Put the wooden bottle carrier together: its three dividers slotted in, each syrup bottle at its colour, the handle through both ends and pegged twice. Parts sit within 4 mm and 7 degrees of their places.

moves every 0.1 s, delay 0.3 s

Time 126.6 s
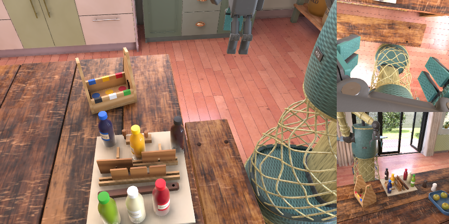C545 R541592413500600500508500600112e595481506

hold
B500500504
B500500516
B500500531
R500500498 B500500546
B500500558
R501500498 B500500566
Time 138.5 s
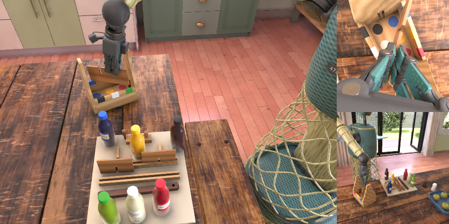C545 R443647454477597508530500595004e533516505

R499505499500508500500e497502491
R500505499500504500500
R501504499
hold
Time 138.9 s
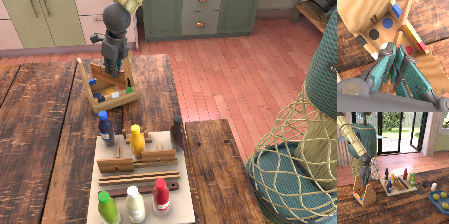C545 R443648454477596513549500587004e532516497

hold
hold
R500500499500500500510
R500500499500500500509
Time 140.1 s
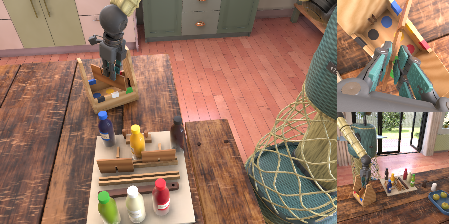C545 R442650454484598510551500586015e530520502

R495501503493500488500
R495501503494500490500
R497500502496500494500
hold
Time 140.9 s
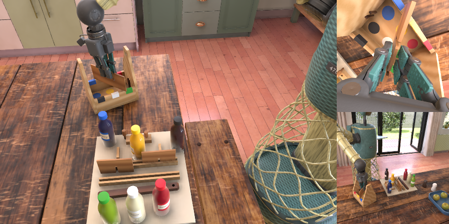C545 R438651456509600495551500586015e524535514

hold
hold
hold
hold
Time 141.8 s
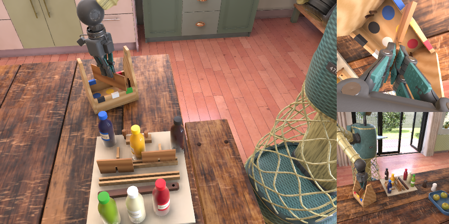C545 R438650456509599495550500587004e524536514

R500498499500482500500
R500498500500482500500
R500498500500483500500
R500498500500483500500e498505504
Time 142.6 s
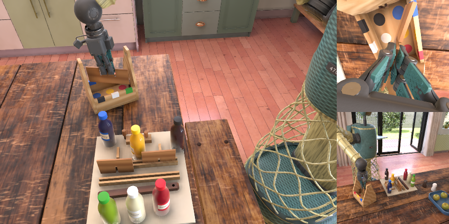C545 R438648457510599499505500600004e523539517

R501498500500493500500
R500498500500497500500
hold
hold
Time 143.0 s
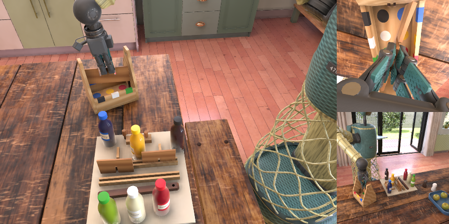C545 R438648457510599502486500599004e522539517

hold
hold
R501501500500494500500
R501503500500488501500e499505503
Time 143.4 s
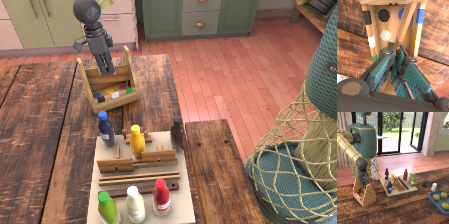C545 R438647457510599502484500599004e522539517

R501504499500484501500
R501504500500483500500
R500505500500486500500
R500507499500490500500
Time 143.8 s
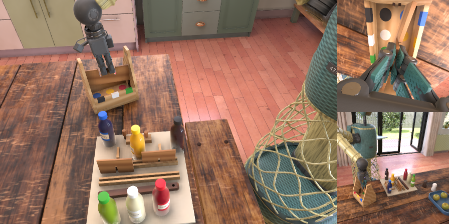C545 R438649457509600503469500595004e522541517

R500509499500494501500
R501511500
R501515500e496509501
R500518499
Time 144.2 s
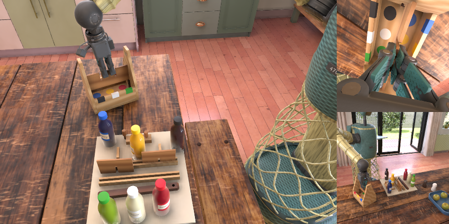C545 R438652457509600505455500589004e521543517

R500522500
R501523500
R501519500
R500512499
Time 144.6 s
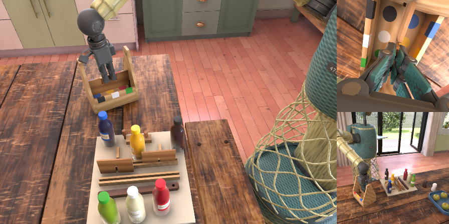C545 R438660457508600505454499589004e519546517

R500505499
hold
R501501500
hold
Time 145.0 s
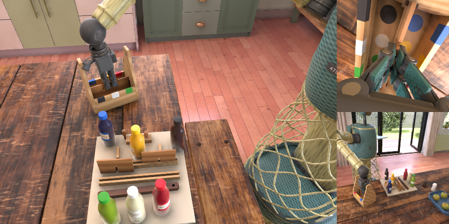C545 R438666457509599505454499589004e518549515

R501501500500500500511
hold
hold
hold
R500498499
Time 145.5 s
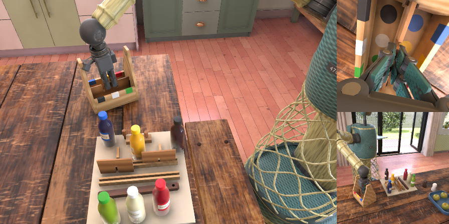C545 R438666457509599505454499589016e518549515

R500494499
R500487499e503496505
R501475498
R503466494500500500504
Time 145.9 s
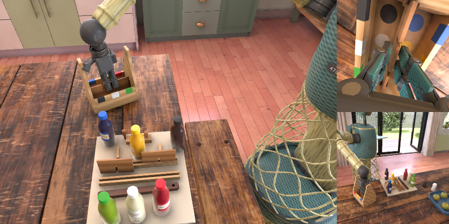C545 R438666457509599505454499589017e518549515

R506463481500501500500
R511466467501503499500e503483484
R513473457501504498500e500486475
R514480453501505497500e498489470
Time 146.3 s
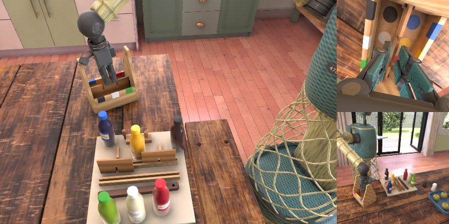C545 R439655455508600505455500589020e521542515

R515484451501506497500e497491467
R516486450501507497500e498493466
R515487450501507497500e498495465
R515486450501507497500e499495465
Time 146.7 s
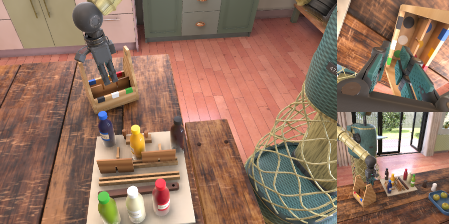C545 R443645439511599505459500591021e520538507

R515486451501507497500e499496465
R515487451501506497500e500498465
R515487450500506497500e501498465
R515488450500507497500e502499465
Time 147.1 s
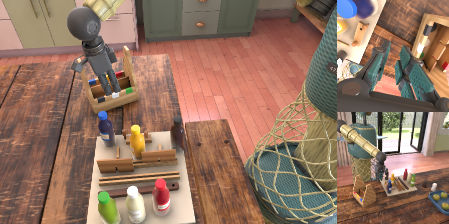C545 R450638415516599506470499595021e520535488

R516490449500507497500e502501464
R516495450500507498500e501504464
R515504451500507497500e500510463
R514515453500506497500e498517464
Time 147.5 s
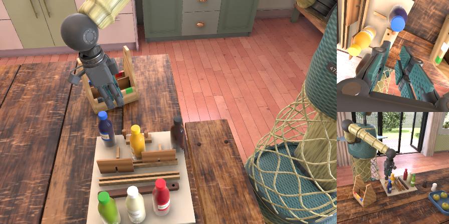C545 R456632394521598505480500598021e520535472

R511528460500506498500e496522468
R509539470500505498500e494526475
R506542482500503498500
R503538491499502499500
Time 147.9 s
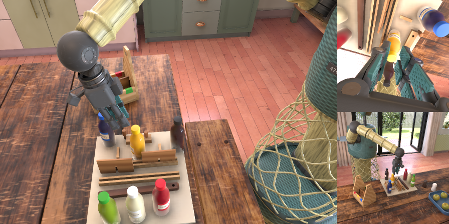C545 R462636373525597503489499599021e520541457

R502528496
R501517500
R500507500
hold
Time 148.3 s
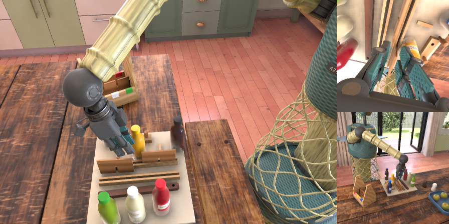C545 R464653366528596502494500600021e517550451

hold
hold
R500503501
R500508501
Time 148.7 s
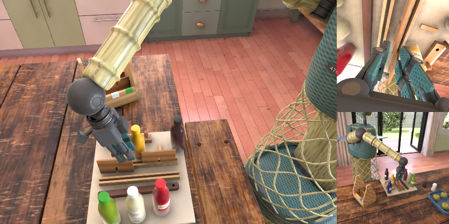C545 R464656366527596502494500600021e517551450

R500515500
R500519499
R500516500
R499510500e498507500
R500504500e498505501
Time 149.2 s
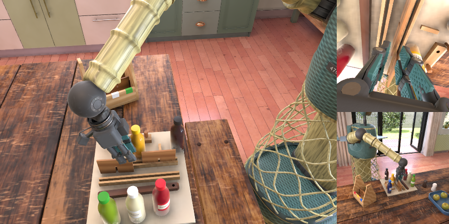C545 R464660366527596502494500600021e516554449

Re499502501
hold
R500500500501501500479
hold
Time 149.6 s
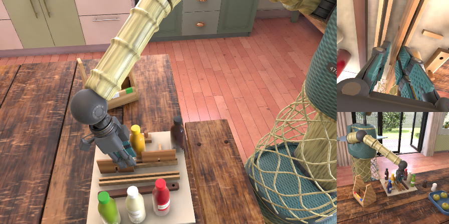C545 R464664366527596502494500600021e515556449

R501500500500500500500
R501500500
R500499500
R500494500
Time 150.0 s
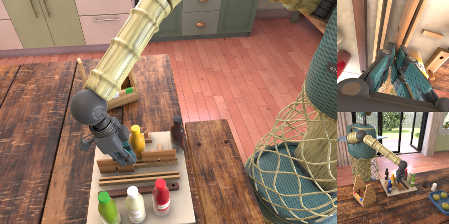C545 R464664366527596502495499600005e516556449

R500487500
R501474500
R500462500
R499451502500502500500e507475510
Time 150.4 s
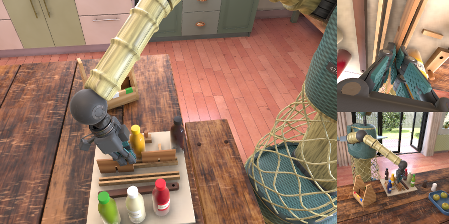C545 R464663366527596502494499600004e516555450

R498448505500505500500e507474515
R496448512500510501500e508470518
R494451518500514501500e509468522
R491459526500516501500e508472528
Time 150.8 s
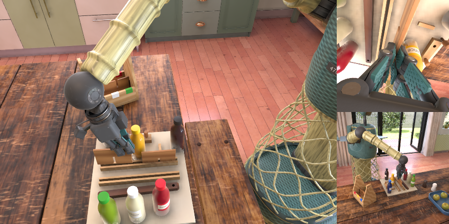C545 R464649366527596502495500600004e518547452

R487468534501517501500e507476531
R484480540501518501500e506481535
R483488544501519502500e505484536
R484496546501519502500
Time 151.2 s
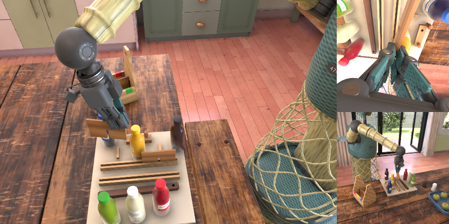C545 R461628374525597496514500599004e522534462

R483501546501518501500
R483505545501518501500
R483507545501518502500e503495530
R483507546501519502500e503496530
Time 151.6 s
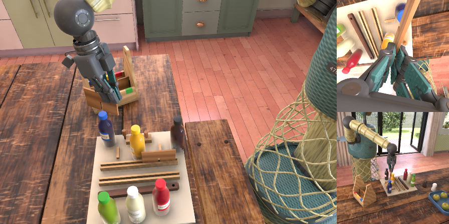C545 R454622395520597490544500590004e524526480

R484507546501519501500e504496527
R484508546502518501500e504497524
R483510544502518502500e504498522
R483514545502517502500e502501521
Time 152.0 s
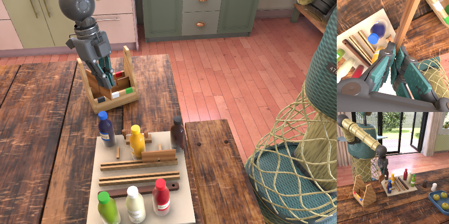C545 R446626415515598486567500574004e526524493

R484519544502516501500e500505519
R487525536501512500500
R491529526501507500500
R495525514501503501500
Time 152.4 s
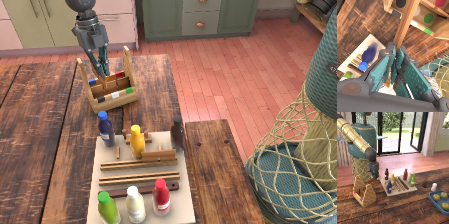C545 R439631434510598485584500554004e527525502

R498516505
R500506500
hold
hold
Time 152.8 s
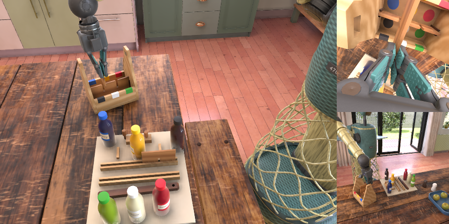C545 R436642444508599485589500546004e524529504

hold
R501503500500501500500
R501506500
R501509500
R501510500
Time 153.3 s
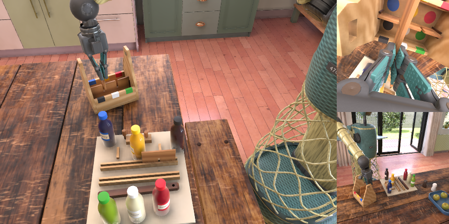C545 R436643444508599485589500546004e524530504

R501510500
R500509499
R501507498499500499500
R501505499497500499500
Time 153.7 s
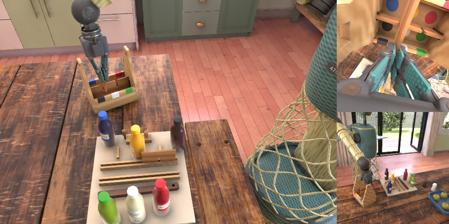C545 R436647444508599485589500545004e523531503

R500505501496500498500
R499506503495500497500
R498509503495500497500e495517515
R498512502495500498500
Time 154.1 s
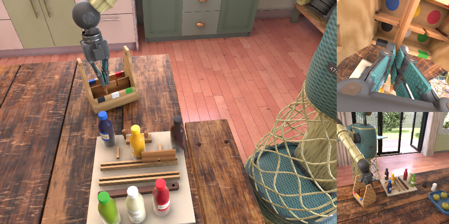C545 R436650444509598482589500545004e522534505

R500512501
R500511500
R501514500
R501519500
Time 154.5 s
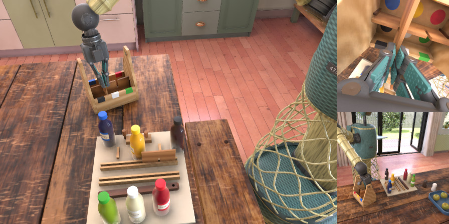C545 R435655445513596476589500546004e520541510

R500517500
R500511500
R501504499
hold
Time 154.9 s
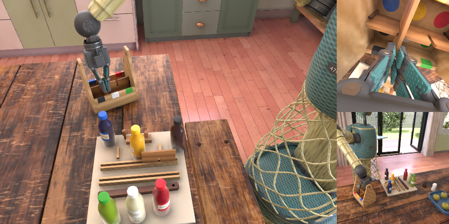C545 R435662445513596476589500546004e518544508

hold
R500500500
R500500500500500500511
hold
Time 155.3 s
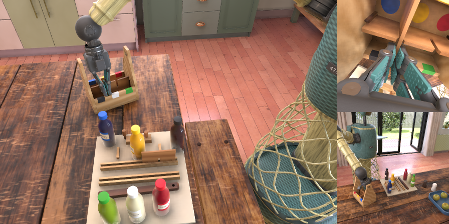C545 R436664445513596476589500545004e518545508

hold
hold
R501499500
R501494500
